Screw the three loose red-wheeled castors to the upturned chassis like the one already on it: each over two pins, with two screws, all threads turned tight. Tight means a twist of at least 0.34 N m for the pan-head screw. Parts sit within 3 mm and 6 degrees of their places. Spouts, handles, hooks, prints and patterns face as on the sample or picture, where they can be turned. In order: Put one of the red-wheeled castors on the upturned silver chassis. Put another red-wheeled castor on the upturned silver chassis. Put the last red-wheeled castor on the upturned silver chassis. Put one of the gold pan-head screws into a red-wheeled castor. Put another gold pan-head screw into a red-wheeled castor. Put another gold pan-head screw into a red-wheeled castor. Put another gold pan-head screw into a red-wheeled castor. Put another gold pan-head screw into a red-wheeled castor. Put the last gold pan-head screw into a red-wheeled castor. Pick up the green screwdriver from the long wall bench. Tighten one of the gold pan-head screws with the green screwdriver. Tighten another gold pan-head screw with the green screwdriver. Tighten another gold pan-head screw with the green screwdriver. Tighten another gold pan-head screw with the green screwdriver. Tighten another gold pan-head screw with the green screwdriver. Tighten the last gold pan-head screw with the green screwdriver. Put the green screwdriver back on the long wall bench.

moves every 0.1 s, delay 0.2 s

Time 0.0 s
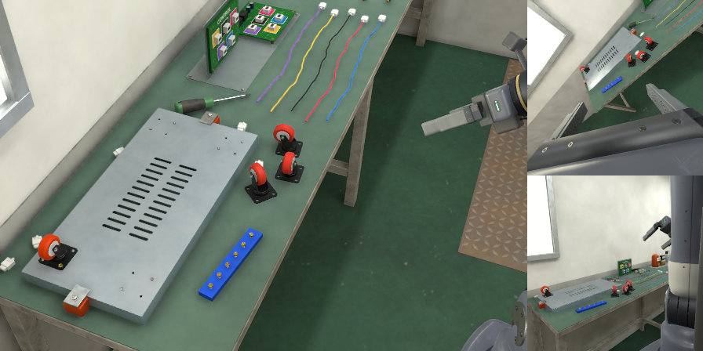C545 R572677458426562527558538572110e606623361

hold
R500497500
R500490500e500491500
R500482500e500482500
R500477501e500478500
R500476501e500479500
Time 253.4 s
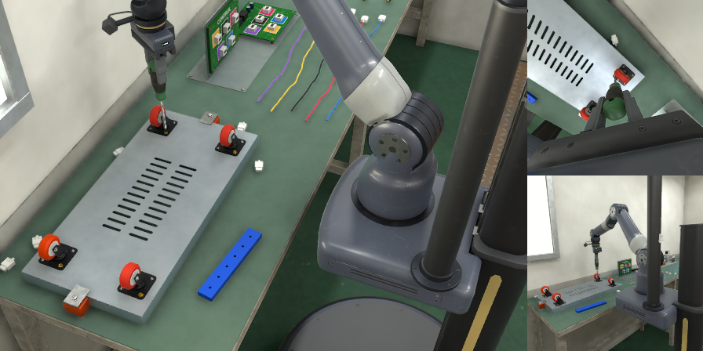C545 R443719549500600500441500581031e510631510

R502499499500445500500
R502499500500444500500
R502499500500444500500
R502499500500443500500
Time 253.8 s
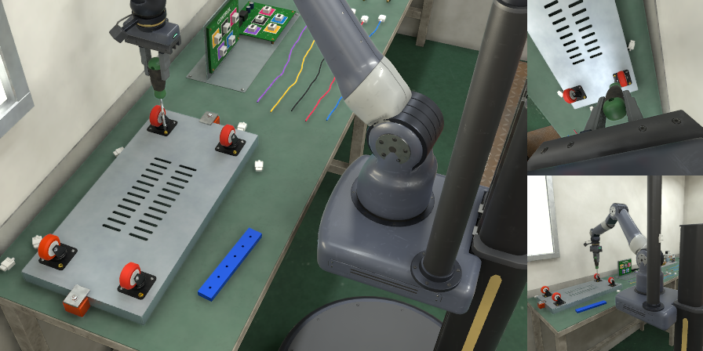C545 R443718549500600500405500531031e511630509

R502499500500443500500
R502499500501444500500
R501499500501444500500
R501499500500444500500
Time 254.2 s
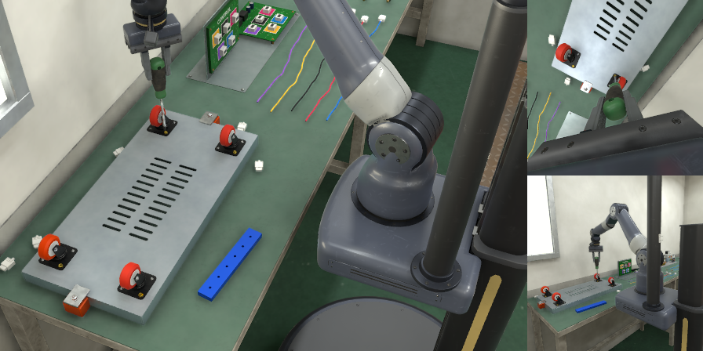C545 R443718549500600500414500449031e511630510

R501499501500443500500
R501499501500443500500
R501499500500444500500
R501499500501443500500
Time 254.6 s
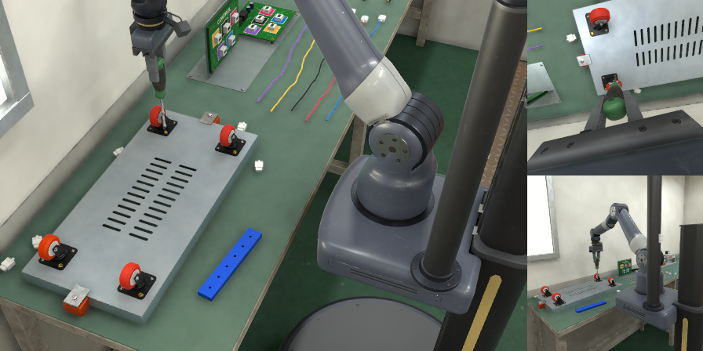C545 R443718550500600500492500400031e511630510

R501499500501443500500
R501499500500443500500
R501499500500444500500
R501499500500444500500
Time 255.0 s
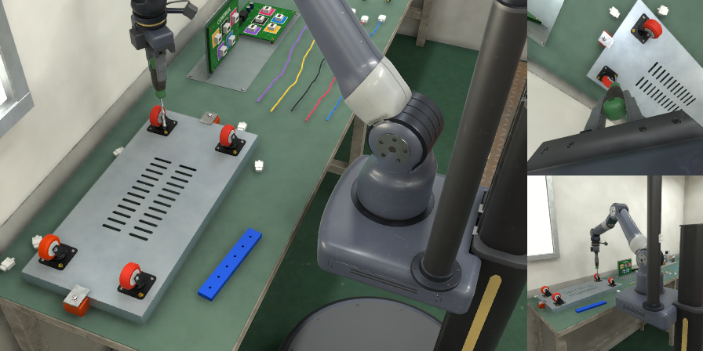C545 R443718550500600500570500429031e511630510

R500499500500443500500
R500499500500443500500
R501499500501444500500
R501499499501447501500
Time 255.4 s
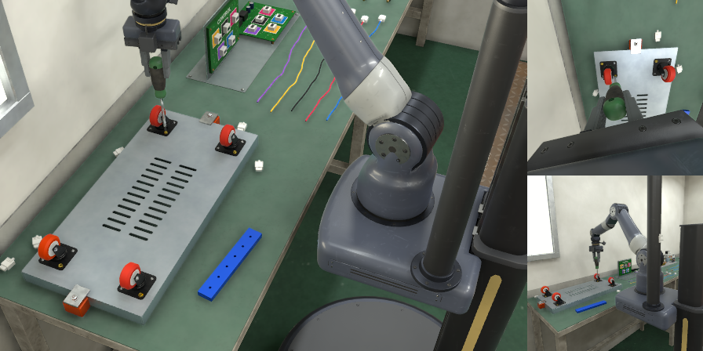C545 R443718550500600500600500496031e511630510

R501502499500467501500
R501505500500493500500
R501504500500523500500
R501501500500545500500
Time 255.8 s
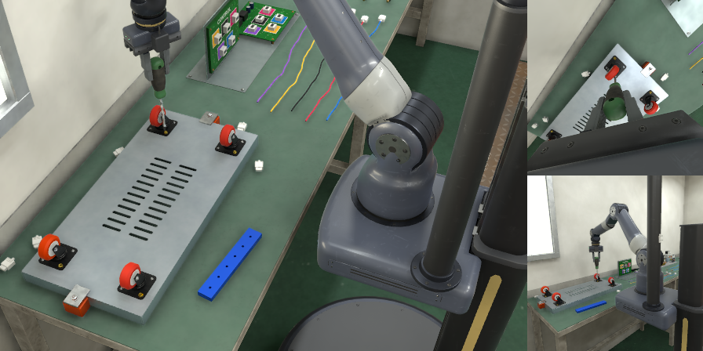C545 R443719550499600500579500562031e511630510

R501501500500556501500
R502501500499558501500
R501501500499557501500
R501501500500557500500
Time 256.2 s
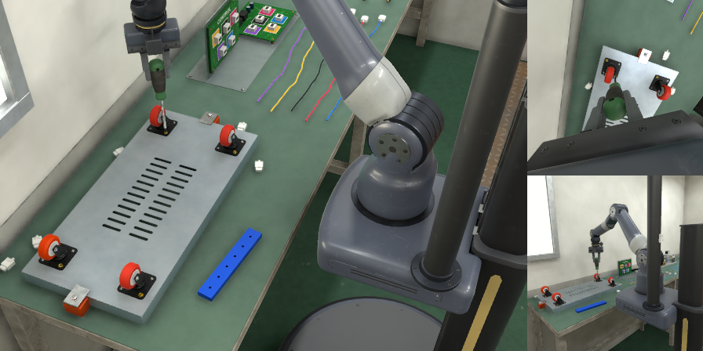C545 R443720550500600500599500510031e510631510

R501501499500558500500
R501501499500557501500
R501501499500558501500
R501501499500558501500
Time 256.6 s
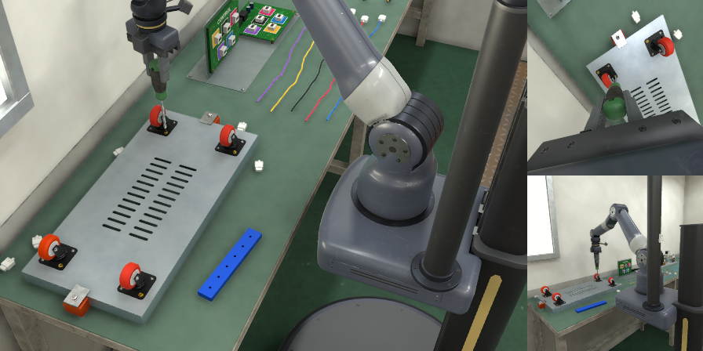C545 R443720550501600500573500431031e510631510

R501501500500558501500
R500501500500558501500
R500501500500558501500
R500501499500558501500
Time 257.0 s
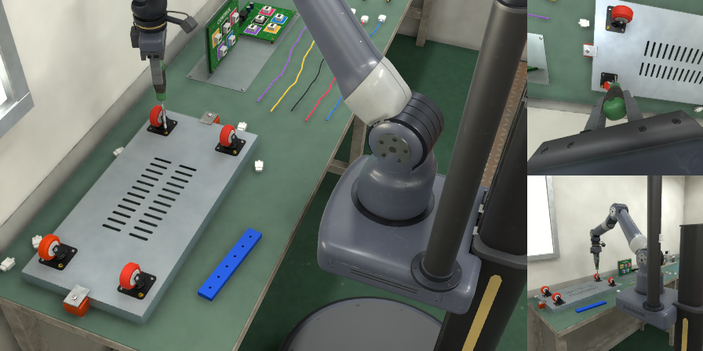C545 R444720549500600500483500401031e510630510

R500501500500557501500
R500501500500558501500
R500501500500558501500
R500501500500558501500
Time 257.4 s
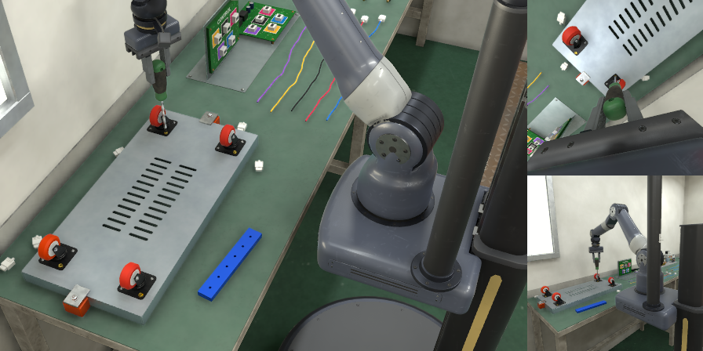C545 R443720549501600500420500441031e510631510

R500501500500557501500
R500501500500558501500
R500501500500558501500
R500501500500554500500
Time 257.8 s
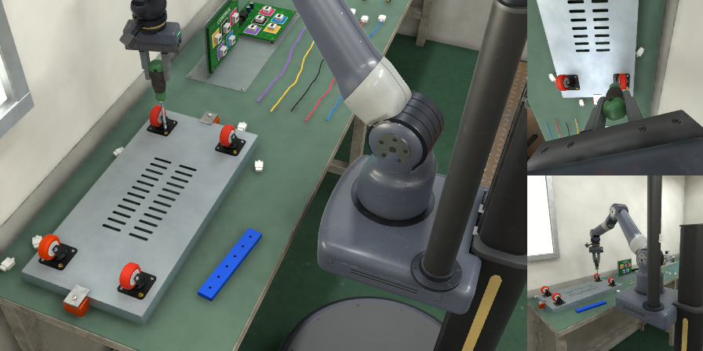C545 R443720549500600500403500523031e510631510

R500501500500534500500
hold
hold
R501501500500500501500
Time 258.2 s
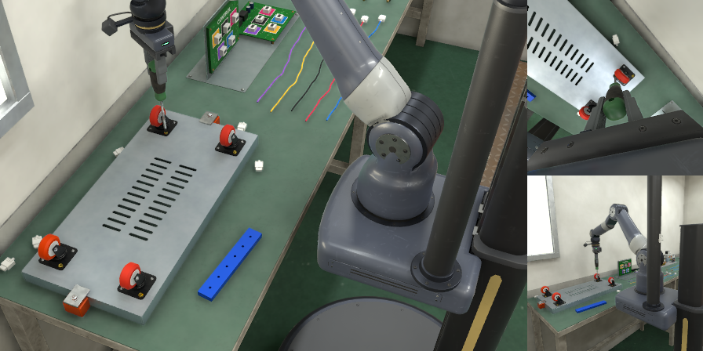C545 R443720549500600500442500582031e510631510

hold
hold
R501497500500495500500
R501494500500487500500
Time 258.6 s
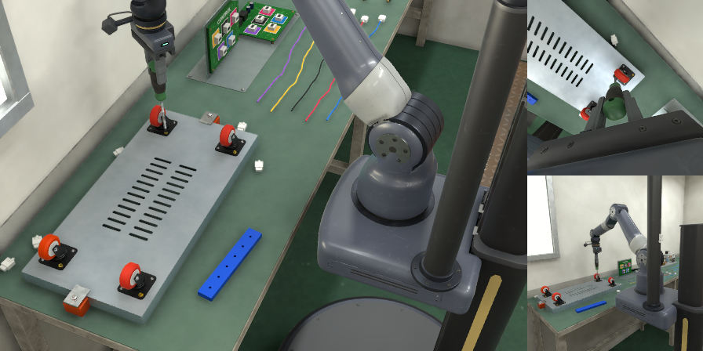C545 R443720549500600500444500583031e510631510

R501494500501471501500
R501497499501456501500
R502498499500449500500
R502499500500448499500
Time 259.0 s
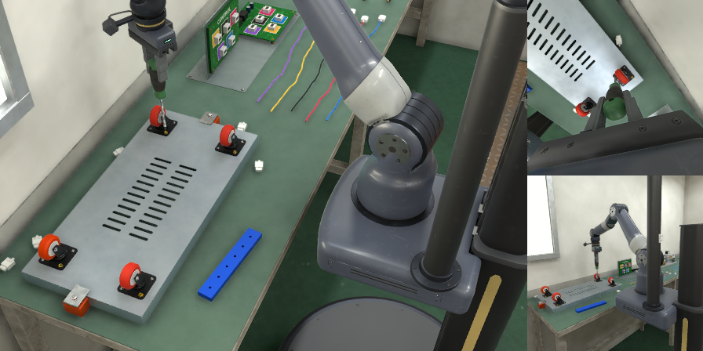C545 R443718549500600500427500568031e511630510

R502499500500448500500
R501499500500449500500
R502499500500449500500
R502499500500449500500
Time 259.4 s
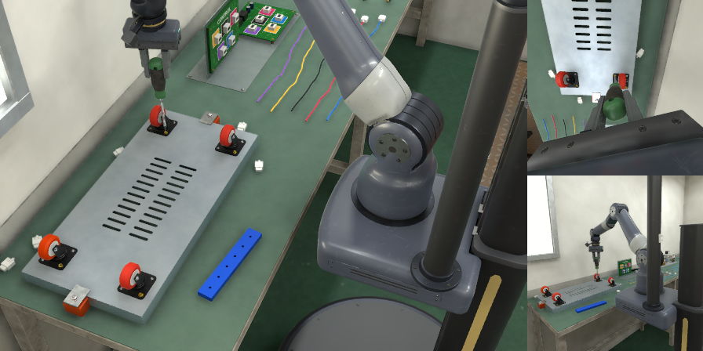C545 R443718549500600500401500487031e511630510

R502499500500448500500
R501499500501448500500
R501499501501449500500
R501499500500448500500
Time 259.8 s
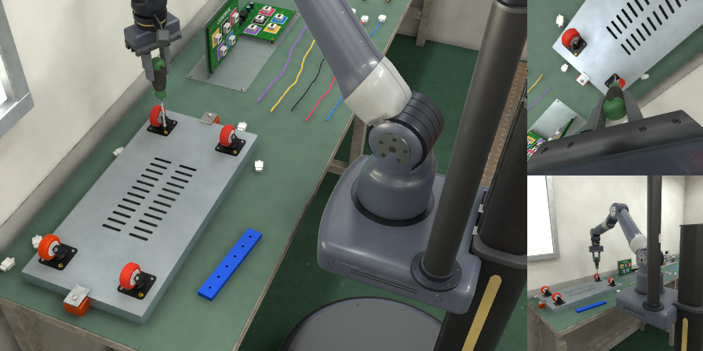C545 R443718549500600500431500428031e511630510

R501499500500448500500
R501499500500449500500
R501499501500448500500
R501499501500451500500
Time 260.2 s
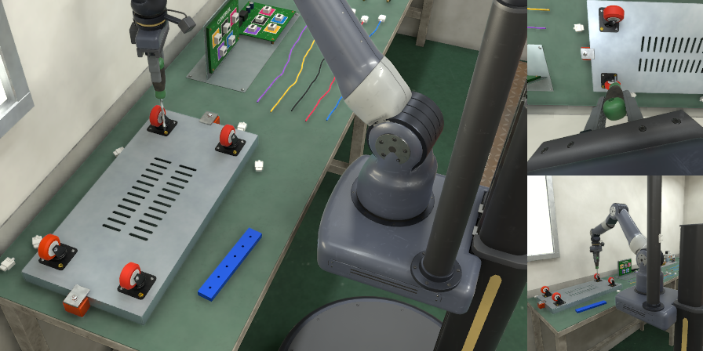C545 R443718550500600500502500400031e511630510

R501499500501470500500
R501499500501490500500
hold
hold
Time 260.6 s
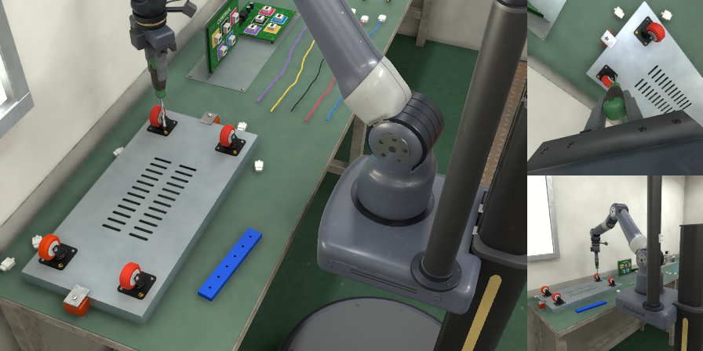C545 R443718550500600500563500422031e511630510

R502503499
R502506499500503500500
R501504499499518500500
R501501500500533501500
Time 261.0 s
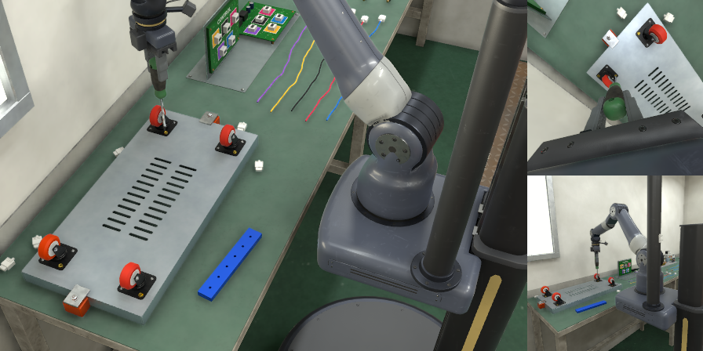C545 R443719550500600500562500422031e511630510

R501501500500535501500
R501501500500531501500
R500501500500528500500
R500501500500527501500
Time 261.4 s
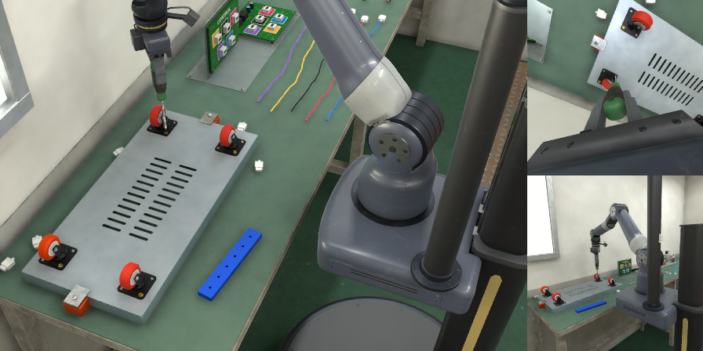C545 R443720550500600500524500403031e511630510

R501501499500526501500
R501501499500525501500
R500501500500525501500
R500501500500526501500
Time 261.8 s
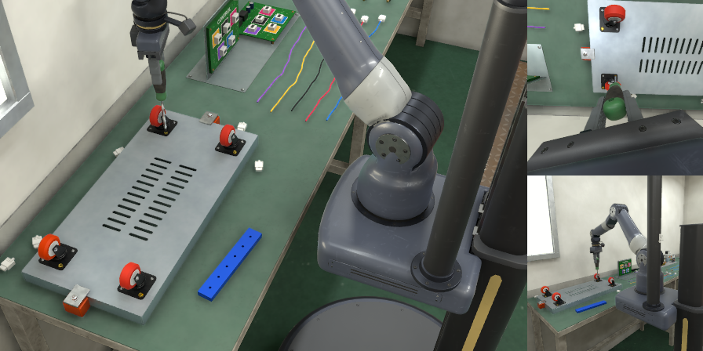C545 R444720550500600500484500401031e511630510

R500501500500525501500
R500501500500525501500
R500501500500525501500
R500501500500525501500
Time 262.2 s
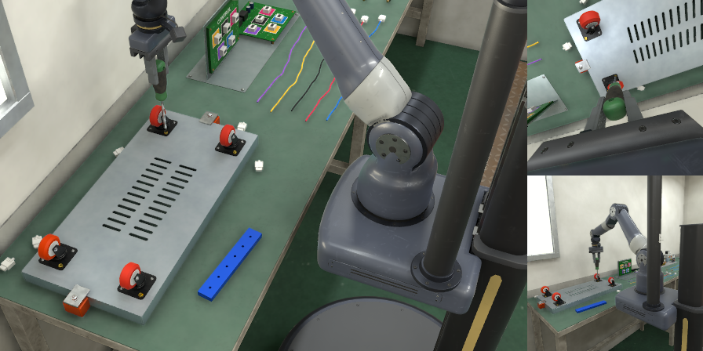C545 R443720549500600500448500414031e510631510

R500501500500525501500
R500501500500525501500
R501501499500526501500
R501501499500526501500
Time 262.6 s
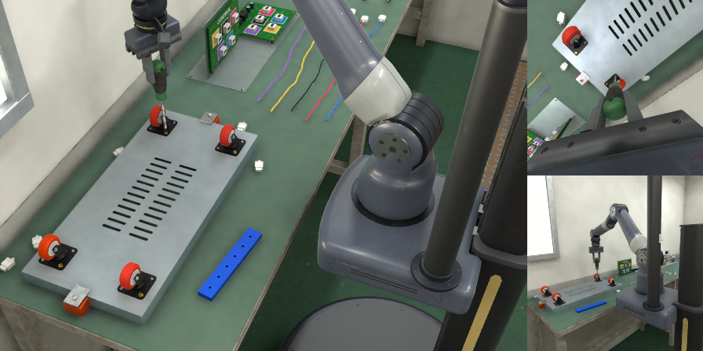C545 R443720549500600500423500436031e510631510

R500501500500525501500
R500501500500525500500
R500501500500526500500
R500501500500526501500
